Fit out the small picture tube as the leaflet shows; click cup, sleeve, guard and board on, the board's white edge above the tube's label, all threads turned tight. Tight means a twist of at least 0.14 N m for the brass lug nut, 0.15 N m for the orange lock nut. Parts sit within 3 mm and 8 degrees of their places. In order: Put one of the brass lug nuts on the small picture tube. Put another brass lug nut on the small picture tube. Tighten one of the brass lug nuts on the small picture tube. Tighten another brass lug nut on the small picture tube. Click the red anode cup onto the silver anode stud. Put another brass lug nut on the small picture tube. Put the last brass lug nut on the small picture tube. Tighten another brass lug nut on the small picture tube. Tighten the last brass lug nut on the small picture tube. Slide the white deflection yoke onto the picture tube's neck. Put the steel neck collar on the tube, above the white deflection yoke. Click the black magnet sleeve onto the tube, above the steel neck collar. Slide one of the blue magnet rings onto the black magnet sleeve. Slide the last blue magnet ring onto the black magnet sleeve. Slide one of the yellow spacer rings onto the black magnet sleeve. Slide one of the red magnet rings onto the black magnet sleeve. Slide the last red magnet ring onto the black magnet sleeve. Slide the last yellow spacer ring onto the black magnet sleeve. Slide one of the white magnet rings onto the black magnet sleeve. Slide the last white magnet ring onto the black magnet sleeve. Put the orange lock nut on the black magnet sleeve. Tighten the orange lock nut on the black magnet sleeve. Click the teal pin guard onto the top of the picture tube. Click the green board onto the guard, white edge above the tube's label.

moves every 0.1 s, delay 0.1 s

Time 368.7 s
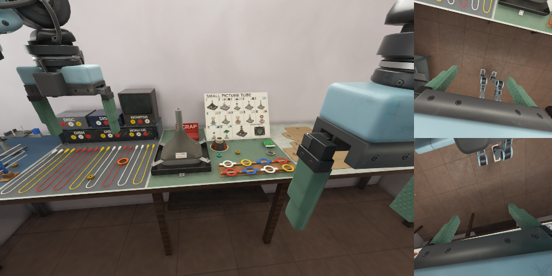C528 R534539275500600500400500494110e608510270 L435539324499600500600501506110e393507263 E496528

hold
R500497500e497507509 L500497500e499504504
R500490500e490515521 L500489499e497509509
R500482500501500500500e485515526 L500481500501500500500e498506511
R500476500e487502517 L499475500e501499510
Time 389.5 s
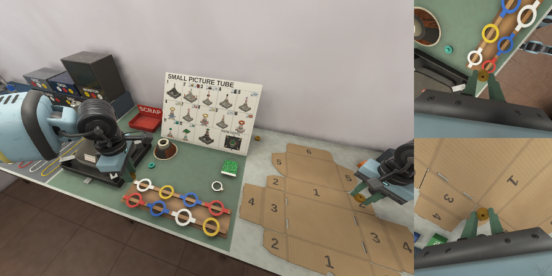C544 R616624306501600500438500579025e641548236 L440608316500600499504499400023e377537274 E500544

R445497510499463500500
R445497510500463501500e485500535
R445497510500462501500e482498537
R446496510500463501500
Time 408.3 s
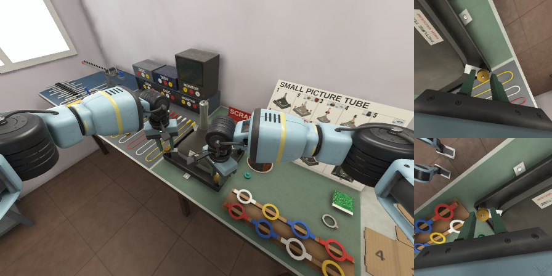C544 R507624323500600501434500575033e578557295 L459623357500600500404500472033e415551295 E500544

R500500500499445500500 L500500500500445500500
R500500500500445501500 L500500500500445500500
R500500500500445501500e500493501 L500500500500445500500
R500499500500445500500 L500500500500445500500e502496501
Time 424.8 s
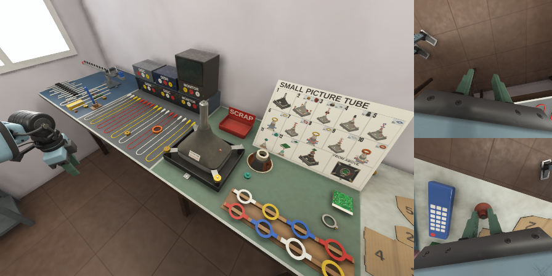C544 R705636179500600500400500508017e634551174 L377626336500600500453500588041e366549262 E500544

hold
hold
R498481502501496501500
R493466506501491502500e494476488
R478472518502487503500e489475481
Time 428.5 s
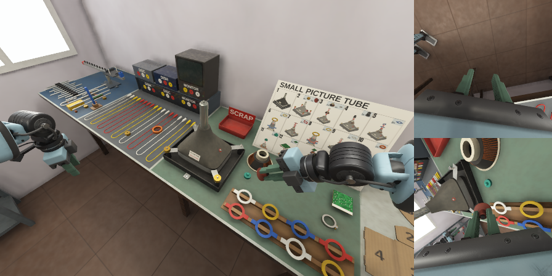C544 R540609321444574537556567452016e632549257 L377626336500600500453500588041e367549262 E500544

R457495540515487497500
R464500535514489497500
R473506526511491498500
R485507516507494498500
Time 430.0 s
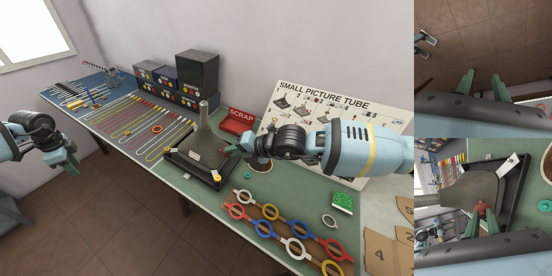C544 R516610343438566542568572488016e612552279 L377626336500600500453500588041e366549262 E500544

R491509513
R493507507
R495505504
R496506503
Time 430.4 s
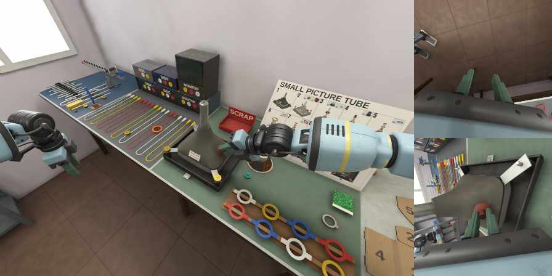C544 R512614348438566543568572488015e607553283 L377626336500600500453500588041e366549262 E500544

R495507504
R495508504
hold
hold
R494508504
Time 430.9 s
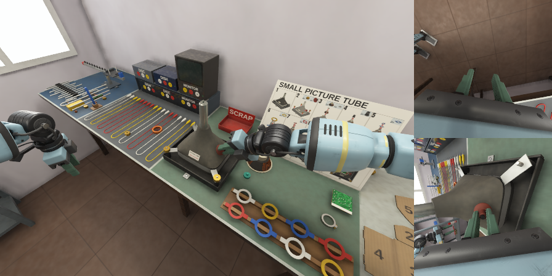C544 R511614349438566543568572488015e606554284 L377626336500600500453500588041e366549263 E500544

R493509505
R492510505
R492510506
hold
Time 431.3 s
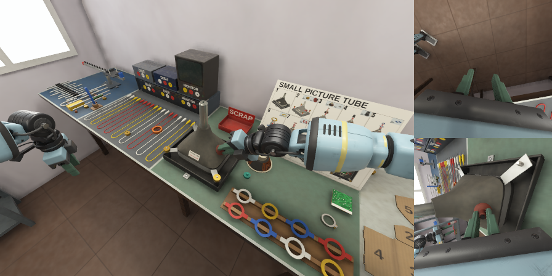C544 R511614349438566543568572488015e606554285 L377626336499600500453500588041e366549263 E500544

hold
R494509505
R495507504
R497505502
R498503501
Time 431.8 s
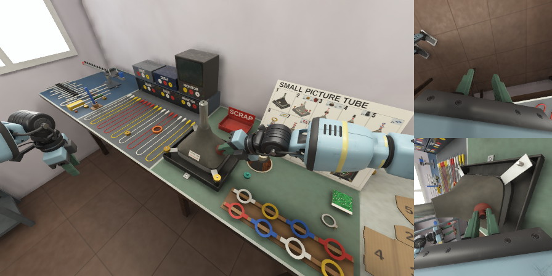C544 R511614349438566543568572488015e606554284 L377626336500600500453500588041e366549263 E500544

R500501500
R501499499
hold
R501499499
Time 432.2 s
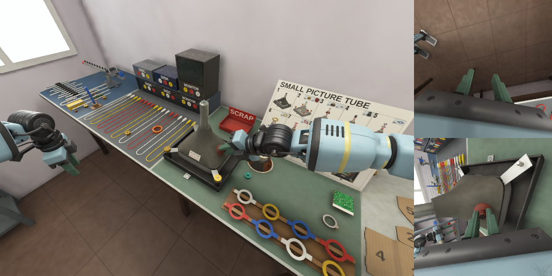C544 R512614348438566543568572488015e607554283 L377626336500600500453500588041e366549262 E500544

hold
hold
R501500499500500500521
R500500500
hold
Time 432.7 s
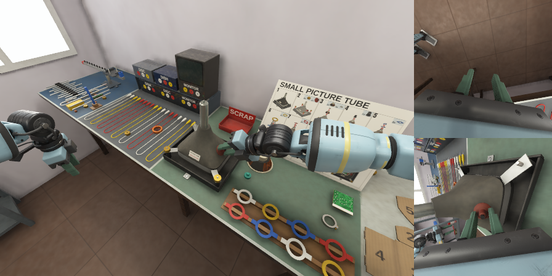C544 R512614348438566543568572488032e607554283 L377626336500600500453500588041e366549262 E500544

hold
R500501500
hold
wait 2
R512488492500499499500
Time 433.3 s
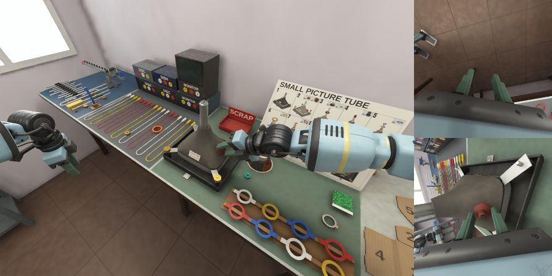C544 R512614348438566543568572488036e607554283 L377626336500600500453500588041e366549262 E500544

R527478484501499498505e526481483
R544480482503498496500e534480474
R555491482503498495500e538486466
R560496484503498495500e538489461
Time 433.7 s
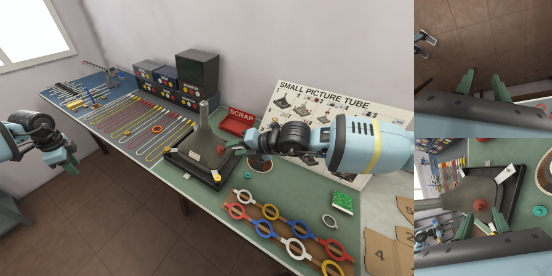C544 R523608343440567543571570490041e617549276 L377626336500600500453500588041e367549262 E500544

R561497484503497494500
R561496485503497494500
R562496486503497495500
R562496487503497495500
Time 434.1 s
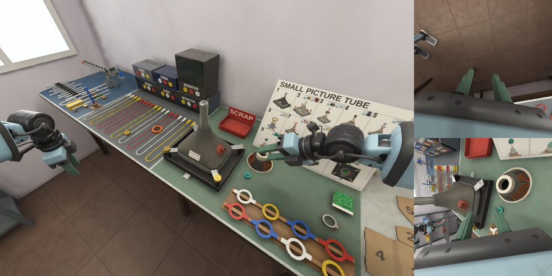C544 R550606336444570545577564496041e632545258 L377626336500600500453500588041e366549262 E500544

R563495488503497494500
R562493490503497494500
R562493491503497495500
R562493491503497495500
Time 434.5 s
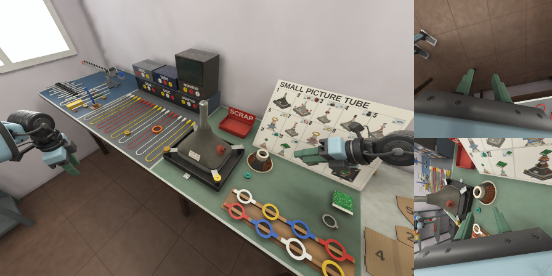C544 R577603331448572546582558502041e641546238 L377626336500600500453500588041e366549262 E500544

R563492491503497495500
R562491492502498495500
R562491491501499494500
R562491490501501494500
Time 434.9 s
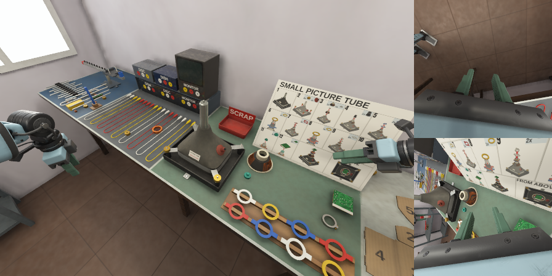C544 R605600327452574547585552507041e643545225 L377626336500600500453500588041e366549262 E500544

R563490489501502494500
R563489489500502494500
R562489488500503494500
R562490489500503494500
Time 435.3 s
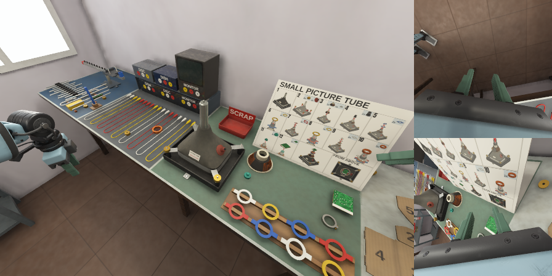C544 R632595322459577549590544506041e644545219 L377626336500600500453500588041e366549262 E500544

R562493491500503493500
R558506501501501490500
R551522512502499487500
R531538525503496485500e497503533
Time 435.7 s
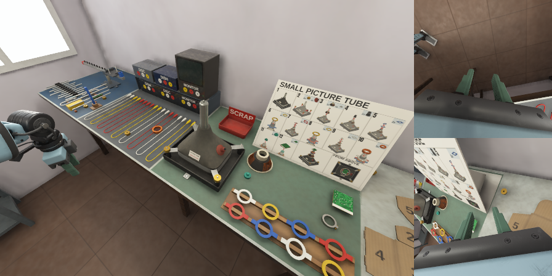C544 R659593319470581551594534503041e644544220 L377626336500600500453500588041e366549262 E500544

R511549533503494484500e495503537
R497551537503493485500
R492550536502494487500
R491543529501495489500
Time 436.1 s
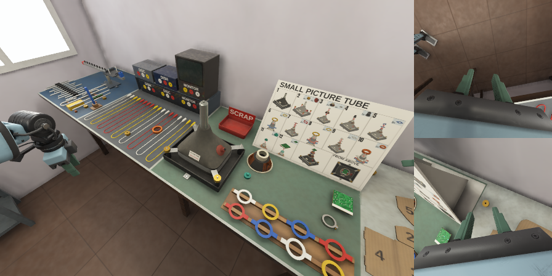C544 R667612331483584552599512512041e641547236 L377626336500600500453500588041e366549262 E500544

R492532522501496492500
R495517512501498495500
hold
R499501500500500500500
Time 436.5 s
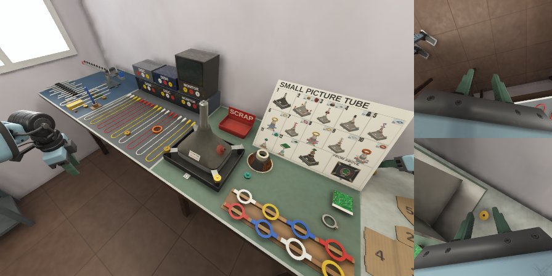C544 R664626340490585553598500518041e637552246 L377626336500600500453500588041e366549262 E500544

hold
hold
hold
hold
hold
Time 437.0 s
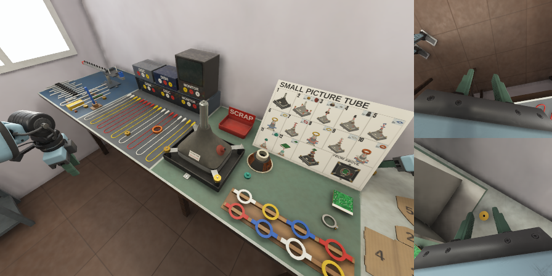C544 R664626340490585553598500518041e637552247 L377626336500600500453500588041e366549262 E500544

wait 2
R499513501
R497525502
R498526501
R499520501
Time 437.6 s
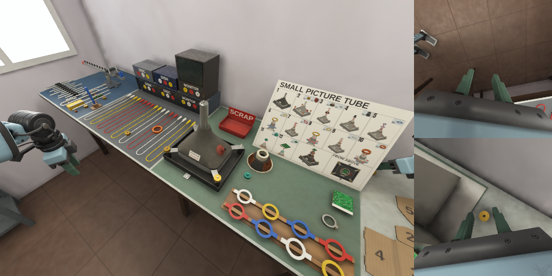C544 R664631341490585552598500518041e636554249 L377626336500600500453500588041e366549262 E500544

R500511500
hold
hold
R500500500499500500477
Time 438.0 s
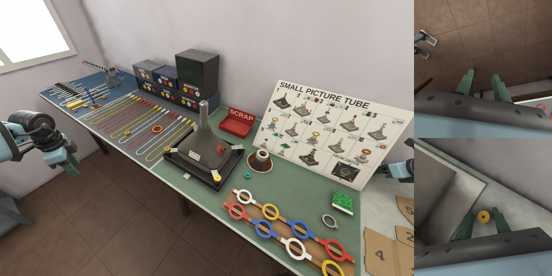C544 R663637341490585553598500518041e635558251 L377626336500600500453500588041e366549262 E500544

hold
R500500500
hold
hold
hold
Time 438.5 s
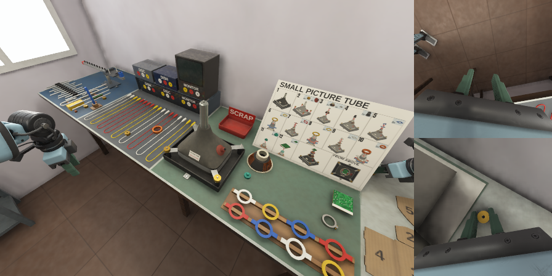C544 R663637341490585552598500518025e634558251 L377626336500600500453500588041e366549262 E500544

R499482498499499501500
R497465494497497503500
R491460476493495505500
R484465458491493507500
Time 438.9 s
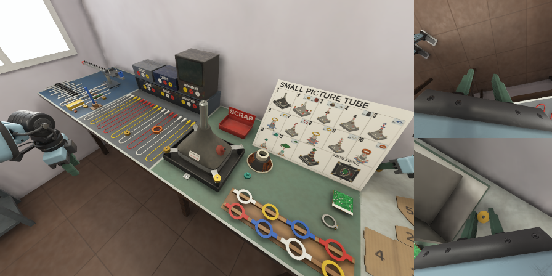C544 R662627339486586549598504521025e636553248 L377626336500600500453500588041e366549262 E500544

R480467450490492508500
R475469450489491509500
R465473456490487508500
R456478465492481506500
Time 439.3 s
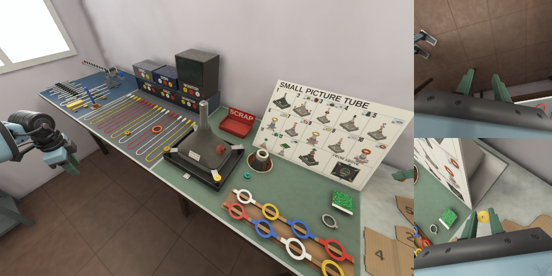C544 R653613318471590533593518531025e642546231 L377626336500600500453500588041e366549262 E500544

R447484479497474504500
R440491490502468502500
R437496499504467502500
R437498504505468503500
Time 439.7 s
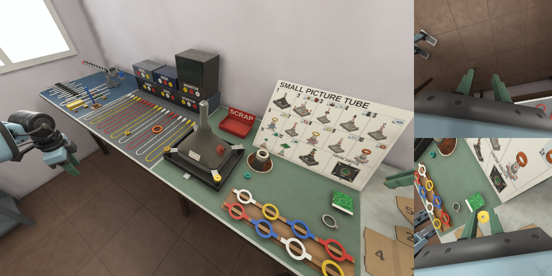C544 R629607310458589516573522565025e644545224 L377626336500600500453500588041e366549262 E500544

R437498505506469504500e497498523
R438497505507471505500e495496525
R439495506507476504500
R439495505506481503500
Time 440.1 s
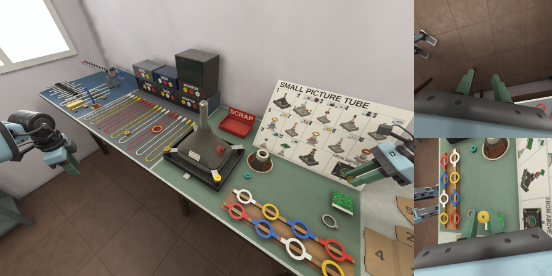C544 R602606312449586503536518592025e642545234 L377626336500600500453500588041e366549262 E500544

R440494506506486502500
R441492507506490501500
R440491507505492500500e489495528
R440491506505492500500e486493531
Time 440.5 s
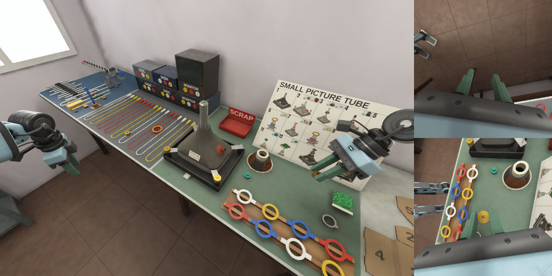C544 R575603315447585500516510598025e638544245 L377626336500600500453500588041e366549262 E500544

R442490507506491500500e484494531
R444490507506491501500e482495531
R454493505504493501500e483495527
R466495503503495500500
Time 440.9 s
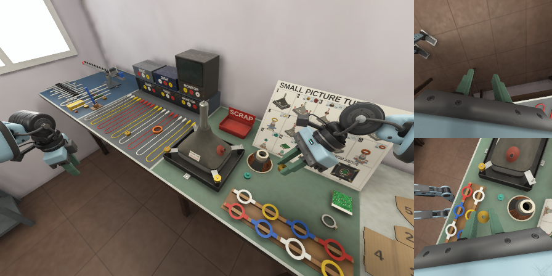C544 R550600318447585500503502600025e631542259 L377627336500600500453500588041e367549262 E500544

R482496502
hold
hold
hold
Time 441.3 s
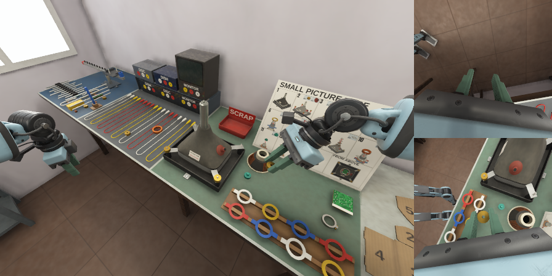C544 R543598318447585500500500600025e627540265 L377626336500600500453500588041e366549262 E500544

B500500499
B503504494
B510510484
B517517473
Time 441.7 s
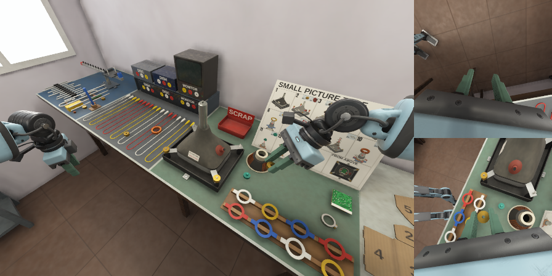C544 R543598319447585500500500600025e627541266 L376626336499600500453500588041e366549261 E500544

R498501503500500500500 B523524463
B527528456
R499500500 B529530452
B530531451
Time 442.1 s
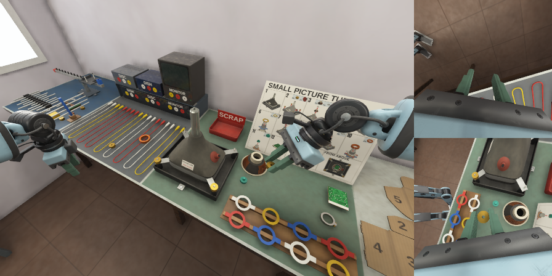C544 R543598319447585500500500600025e628541265 L377626336500600500453500588041e367549258 E500544

B529530453
B526527457
B522522464
B516516474
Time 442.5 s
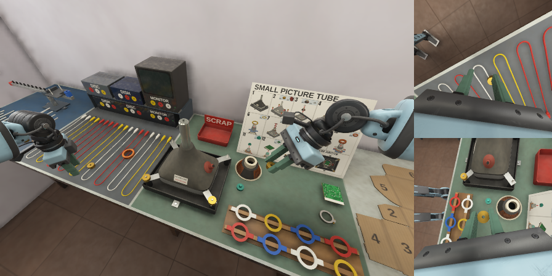C544 R543598318447585500500500600025e628541265 L377626336500600500453500588041e367549259 E500544

B509509485
hold
hold
hold
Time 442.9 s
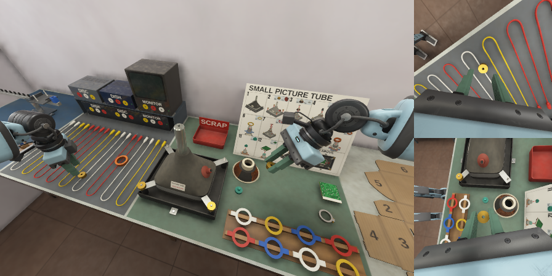C544 R543598318447585500500500600025e628541264 L377626336500600500453500588041e367549262 E500544

hold
hold
hold
hold
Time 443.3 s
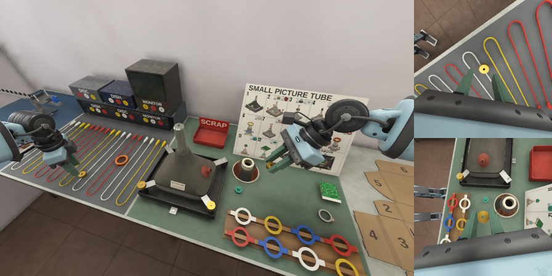C544 R543598318447585500500500600025e627541264 L377626336500600500453500588041e367549262 E500544

hold
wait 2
L499500500500486500500
L499500500500472500500
L499500500500466500500
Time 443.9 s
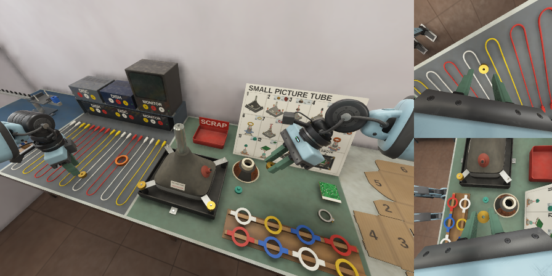C544 R543598318447585500500500600025e627541264 L376626336500600500440500580041e366549262 E500544

L499500500500464500500
L498500500500464500500
L498500500500464500500
L499500500500463500500
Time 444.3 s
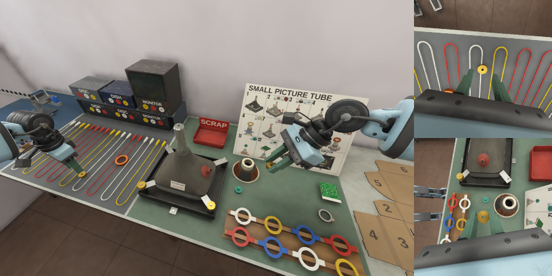C544 R543598318447585500500500600025e627541264 L376626336500600500408500538041e366550262 E500544

L499500501501463500500e500497501
L498499501501464500500
L498499500500464500500
L498500500500467500500
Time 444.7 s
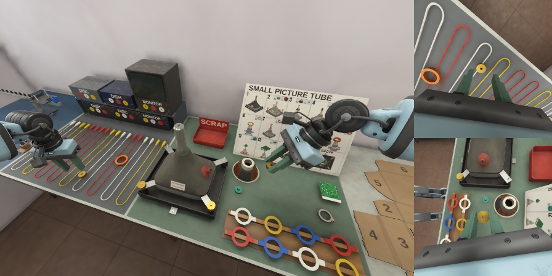C544 R543598318447585500500500600025e627541264 L375626336500600500401500484041e366549262 E500544

L499500500500473500500
L500500500500484500500
L500500500
hold
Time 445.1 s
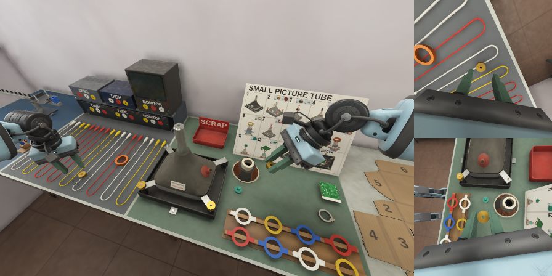C544 R543598318447585500500500600025e627541264 L375626336500600500412500453041e366549262 E500544

hold
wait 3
L503513501
L505525501
L504527500
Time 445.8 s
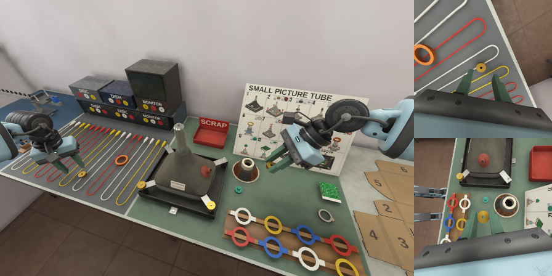C544 R543598318447585500500500600025e627541265 L375628337500600500412500453041e367550263 E500544

L501521500
L500512500
hold
hold
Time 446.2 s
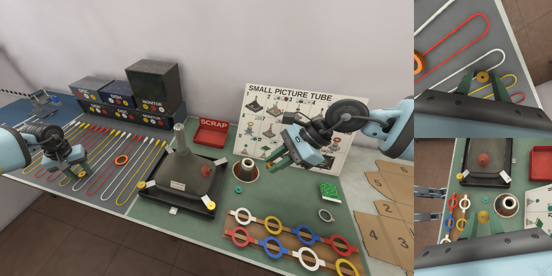C544 R543598318447585500500500600025e627541264 L376637337500600500412500453041e369554264 E500544

L500500500500500500477
hold
hold
hold
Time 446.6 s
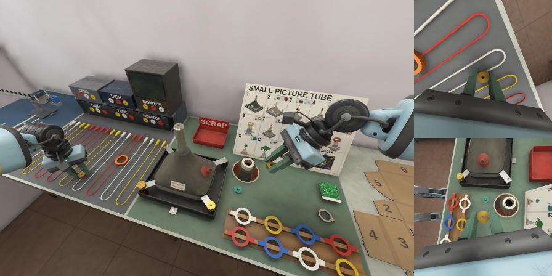C544 R543598318447585500500500600025e627541264 L376637337500600500412500453024e369554264 E500544

hold
hold
R483506512 L502481501500494500500
R466513524 L508465503500487500500e496483497
R454518532 L527470511500478500500e505484508
